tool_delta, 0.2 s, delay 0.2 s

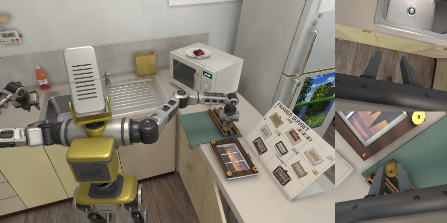R 348 910 1029, 0 100 0, -99 0 16, 24. L -744 722 991, -14 87 47, 96 0 28, 40. Base. Camera 1007, -1 60 80, 100 1 0

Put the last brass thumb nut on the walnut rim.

R513472501500500426494 L500500500 B500500500
